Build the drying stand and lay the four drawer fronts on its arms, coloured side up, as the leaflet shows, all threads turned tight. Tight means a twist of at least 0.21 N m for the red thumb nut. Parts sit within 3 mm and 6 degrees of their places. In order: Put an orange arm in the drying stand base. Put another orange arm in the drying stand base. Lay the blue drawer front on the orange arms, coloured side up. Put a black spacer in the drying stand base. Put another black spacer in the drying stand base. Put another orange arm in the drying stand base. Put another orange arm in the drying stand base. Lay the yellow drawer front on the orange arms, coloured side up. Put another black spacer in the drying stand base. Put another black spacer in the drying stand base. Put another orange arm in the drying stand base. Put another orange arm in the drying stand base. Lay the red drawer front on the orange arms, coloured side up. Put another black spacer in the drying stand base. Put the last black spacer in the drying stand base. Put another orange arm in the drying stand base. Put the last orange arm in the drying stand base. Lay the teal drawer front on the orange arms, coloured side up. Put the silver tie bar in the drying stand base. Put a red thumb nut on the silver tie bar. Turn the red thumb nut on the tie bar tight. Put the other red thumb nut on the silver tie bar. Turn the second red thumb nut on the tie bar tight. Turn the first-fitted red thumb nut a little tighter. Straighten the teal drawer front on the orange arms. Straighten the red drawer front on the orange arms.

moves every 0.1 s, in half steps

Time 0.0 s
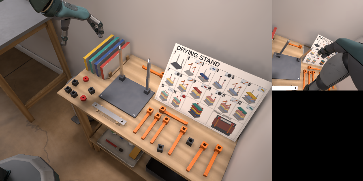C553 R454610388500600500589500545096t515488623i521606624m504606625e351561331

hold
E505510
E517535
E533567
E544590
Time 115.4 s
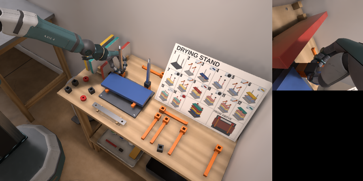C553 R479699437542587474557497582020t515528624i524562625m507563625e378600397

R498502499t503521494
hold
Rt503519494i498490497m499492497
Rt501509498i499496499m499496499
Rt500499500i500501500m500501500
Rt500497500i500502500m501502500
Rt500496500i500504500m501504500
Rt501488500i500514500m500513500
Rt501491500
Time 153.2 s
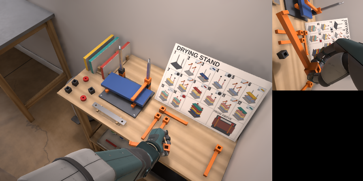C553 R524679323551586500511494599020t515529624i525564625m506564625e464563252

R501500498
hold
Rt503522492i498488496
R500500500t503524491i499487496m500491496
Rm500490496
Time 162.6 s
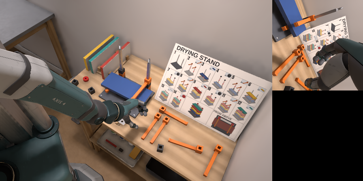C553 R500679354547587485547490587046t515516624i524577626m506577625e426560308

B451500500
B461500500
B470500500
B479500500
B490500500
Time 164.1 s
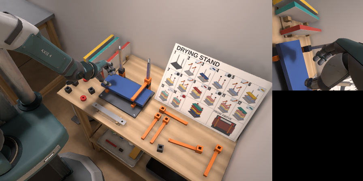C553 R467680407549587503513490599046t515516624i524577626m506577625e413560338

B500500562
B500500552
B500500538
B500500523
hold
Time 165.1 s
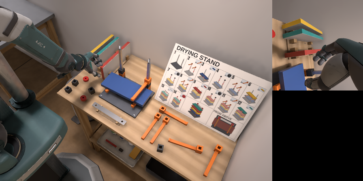C553 R454680418548587510499490599046t515516624i524577626m506577625e410560343

R553498458505528512500
R578498439507540517500
R587498429509546519500
R593500424510548520500
R598498422511550518500
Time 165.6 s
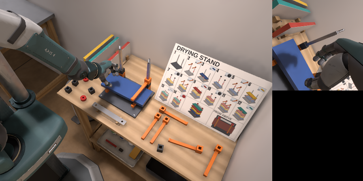C553 R474680402535594501538485591046t515516624i524577626m506577625e415560338

R598498420514550517500
R598498420514550517500
R598502420514550517500
R597504417514548515500
R598508415515548513500
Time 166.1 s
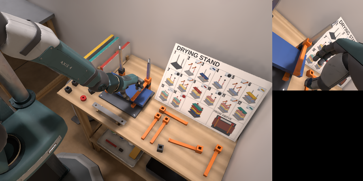C553 R495680384522598501572483567046t515516624i524577626m506577625e424561333

R597512417517548514500
R597516417517548514500
R595520417517546512500
R593524416516544509500
R593530416516542509500
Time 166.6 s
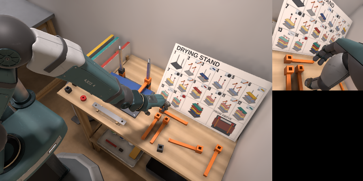C553 R521685363511599510595486527046t515516624i524577626m506577625e437567329

R593534418516542509500
R590536419518542508500
R588536419519540506500
R586538418517538505500
R586538420517538505500
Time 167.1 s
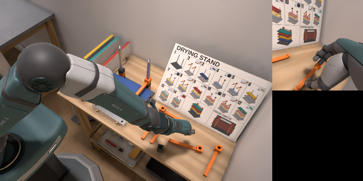C553 R543695344510597523599493490046t515516624i524577626m506577625e452578323

R585536422517536505500
R579534428517534505500
R568530436514528502500
R554524448512522502500
R540518460508516500500
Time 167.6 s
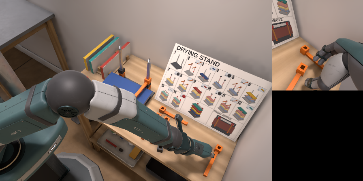C553 R560702331512594532594499466046t515516624i524577626m506577625e463590316

R522510476504510499500
hold
R501498498500500500500
hold
hold
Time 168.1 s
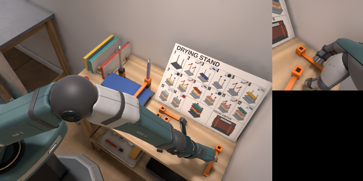C553 R563703328513593533592500462046t515516624i524577626m506577625e465593315

R508516515500498500500
R515530532501496498500
R518538537500494500500
R514536528
R509530518501498498500
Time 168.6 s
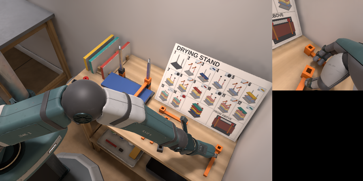C553 R566710334512593534594500465046t515516624i524577626m506577625e468600318

R504526514501498498500
R503520511
R502516507
R501510503
hold
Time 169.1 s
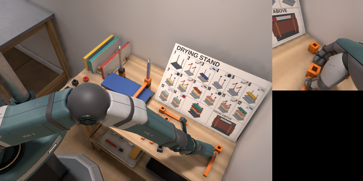C553 R567714336513593534594500466046t515516624i524577626m506577625e470604319

Rt500501500
hold
Rt500506500i500493500m500494500
Rt500512500i500487500m500488500
Rt500512500i500487500m500488500
Rt500511500i500496500m500490500
Rt500503499i499496499m500498499
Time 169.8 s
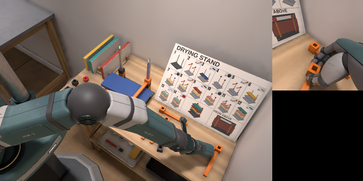C553 R567714336513593534594500466023t516527625i524565626m506565626e470604319

Rt501513496i498491497m500495497
Rt502524491i498485495m499489495
Rt502524491i498486495m499489495
Rt501523492i498485496m499488496
R500492500t501519494i498487497m500490497
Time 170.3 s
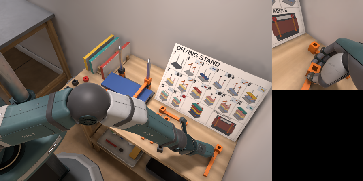C553 R567715336513593534594500466019t516530624i524564625m506564624e470604319

R500480500i498487496
R500470500t502519494i498488496m500491496
R498464499t502517495i498489497m499492497
R496454505500498500500t502516495i498491497
R489444515500496500500t502515495m499493497
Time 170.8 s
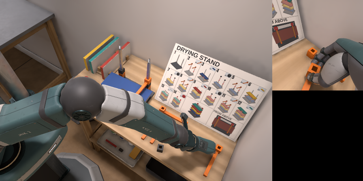C553 R566705337513593534594499466020t515529624i524563626m506564625e468599319

R470438537500492500500t501515496i499491497
R454436555500490500500m500494498
R445436569499488502500t502517495i499491497m500493498
R442436572499486502500t502520494i498490497m500492497
R441434576500486500500t503522492i498488496m500490496
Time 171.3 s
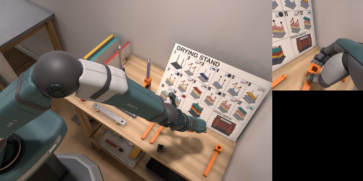C553 R553689352509593535597499476020t515528624i524563626m506563625e457584324

R439434575500486500500t503524491
R439434575499484502500t503524492i498487496
R439436575499484502500t503523492
R440434578501484503500
R438436577501484503500t503522493i498488496
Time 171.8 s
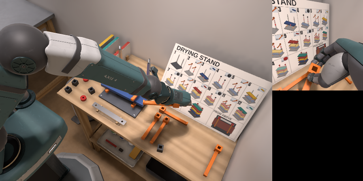C553 R538672370504593536599500489019t515529624i524563626m507563625e443571328

R438434577500484500500
R438434577500482500500t503520493i498489496m499491496
R438436577500482500500
R438440579499482502500t503520494
R434446582501482503500t503521493
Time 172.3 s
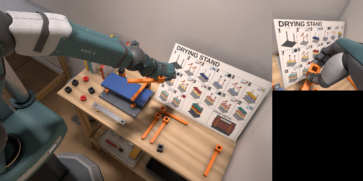C553 R522656389498594535600500505019t515528624i523563625m506563625e429563330

R434450584502480501500t503522493i499488496
R431458585500480500500
R428464589500478500500
R428472590500478500500
R426478590501478503500
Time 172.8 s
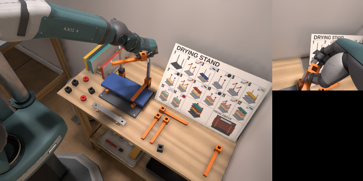C553 R504647411492594534597500524019t515528624i524562625m506563625e420560333

R425486592501480503500
R423492591502478501500
R423496593500478500500
R423498591500478500500
R423500591500478500500
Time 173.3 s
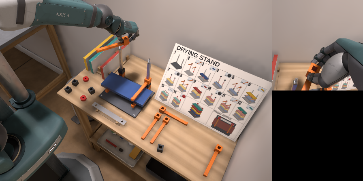C553 R485645434485594532591500542019t515528624i524562625m506563625e417560339

R423500591502480501500
R423500593502480501500
R423502591500480500500
R426500588500480500500
R431500581500484500500
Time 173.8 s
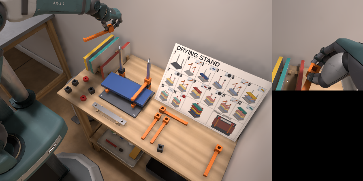C553 R467645456480594529582500557019t515528624i524562625m506563625e415564349

R439500569502486501500
R452500554502490501500
R471498533500494500500t502518494i498490497m500493497
Rt502515496i498492498m500495498
hold
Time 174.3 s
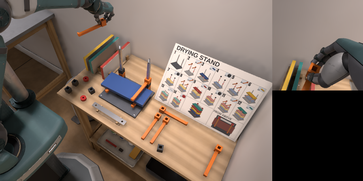C553 R459645466478594527578500563020t515528624i524563626m507564625e414568356

R496500499502500501500m499494498
R498500499i499491497
hold
hold
B506500500
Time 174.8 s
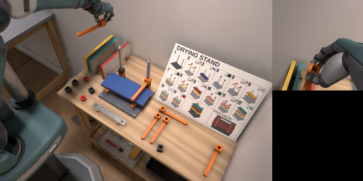C553 R458645466478593528578500563020t515528624i524563626m506564625e413567355

B516500500
B528500500
B538500500
B548500500
B556500500
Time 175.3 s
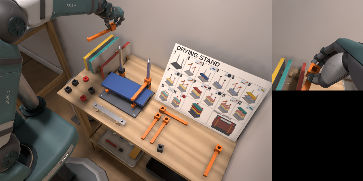C553 R473645456478593528578500563020t515528624i524563626m506564625e426567347

R501498498 B563500500
B566500500
B570500500
B570500500
B568500500
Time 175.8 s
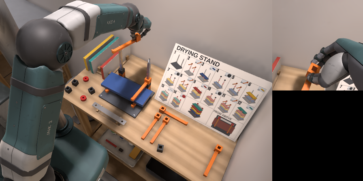C553 R503645435477593528578500563020t515528624i524563626m506564625e455567327

B564500500
B559500500
B551500500
B542500500
B532500500
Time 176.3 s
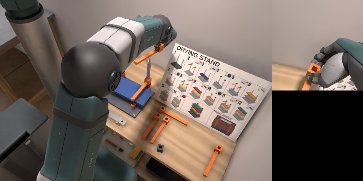C553 R525645420477593528578500563020t515528624i524563626m506564625e478567311

B521500500
B510500501
B502500509
B499500524
R497500501 B499500543
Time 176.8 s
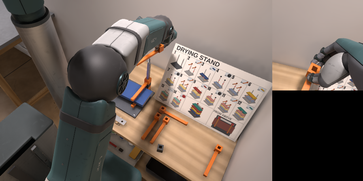C553 R521645422476593527575500566020t515528624i524563626m506564625e482567309

B500500558
R497500501 B500500566
B500500566
B500500560
B500500548
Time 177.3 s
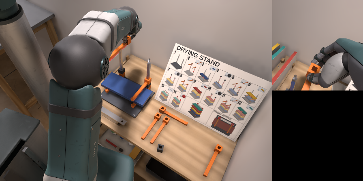C553 R486645434471593521559500581020t515528624i524563626m506564625e473567315

B500500530
R501498498
R504498498
hold
hold
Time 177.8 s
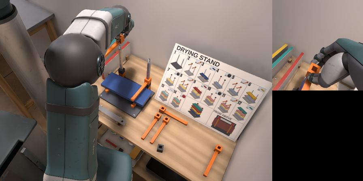C553 R481645435470593520556500583020t515528624i524563626m506564625e471567316

hold
hold
R497510505499502502500
R494520508501502503500
R494524508501502503500
R497524501
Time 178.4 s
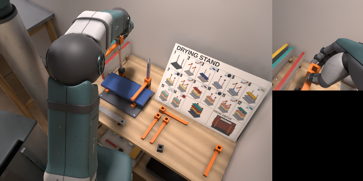C553 R480648436469593520557501582020t515528624i524563626m506564625e471569318

R498522499
R498522499
R500526500
R501528498
R501530498
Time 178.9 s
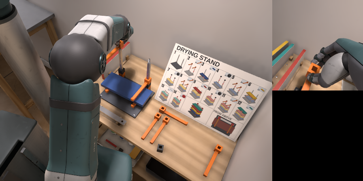C553 R480655436469593520557501582020t515528624i524563626m506564625e471570320

R500530500
R500532500
R498538499
R500552500
R501566498
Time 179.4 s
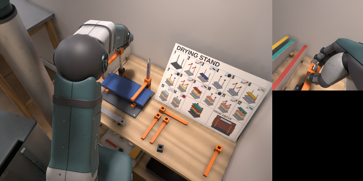C553 R480665436469593521557501582020t515528624i524563626m506564625e472573324

R501578498
R500580500t501516495i498491497m500494498
R500576500
R499564497
R499548497t502517495
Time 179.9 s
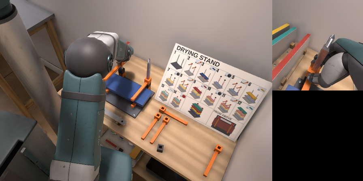C553 R480684436469593520557501582020t515528624i524563626m506564625e473581332

R501536498i499490497
R501526498t502519494i499489496m500493497
R501520498t502518495i499490497
R500510500i498490497
Rt502520493i498489496m499492497
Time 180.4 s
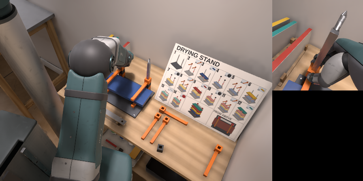C553 R480691436469593520557501582020t516528624i524563625m506563625e473585334

Rt501518495i498490497m499494498
hold
Rt501513496i499493498m500495498
Rt500505499i500497499m500498499
Rt500499500i500501500m500501500
Rt500497500i500503500m500503500
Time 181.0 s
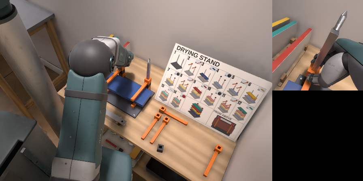C553 R480691436469593521557501582023t515526624i524564626m506565625e473585334

Rt500496500i500505500m500505500
Rt500493500i500509500m500507500
Rt500496500i500506500
hold
R501498498
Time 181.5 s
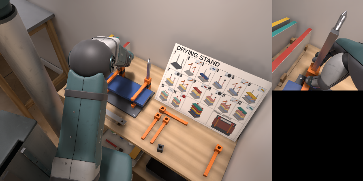C553 R480691436469593520557501582036t515521624i524572626m506572625e473585334

R503488495
R507476493
R510466492500502500500
R513460495498500499500
R517448497499496494500
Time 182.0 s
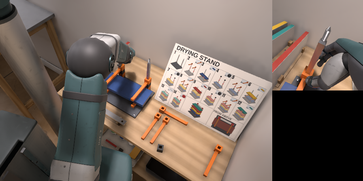C553 R483683435470593520557501582036t515521624i524572626m506572625e474581331

R522436500500488486500
R526422511498474474500
R528414519498464464500
R529408525497458459500
R527410524497458459500
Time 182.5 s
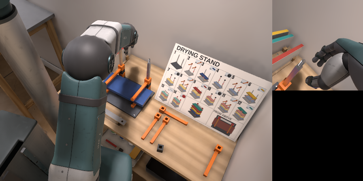C553 R490662439492599513532490594036t515521624i524572626m506572625e474575326

R526414523497460459500
R526422523497462462500
R522432518495468468500
R518446512498476474500
R510470507499486484500
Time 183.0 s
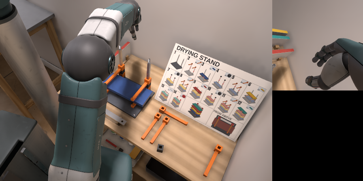C553 R497645443517598512500488599036t515521624i524572626m506572625e475574324

R503490502
hold
hold
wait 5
B500500496
B500500483
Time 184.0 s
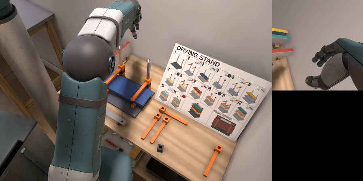C553 R497645443518598512499488599036t515521624i524572626m506572625e475574324

R501500498 B500500464
R504500498 B500500447
B500500437
B500500434
R500500500 B500500437
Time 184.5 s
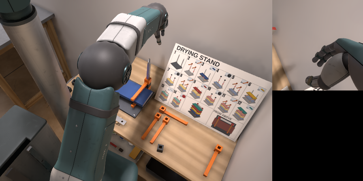C553 R528645432520598508518488598036t515521624i524572626m506572625e484574319

B500500447
R500500500 B500500463
R496498501 B500500481
B492500495
R497500501 B478500501
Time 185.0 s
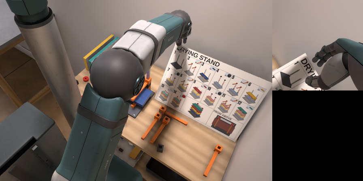C553 R545645421520598506529488595036t515521624i524572626m506572625e488574315

B464500502
B460500501
B467500501
B483500500
B496500506
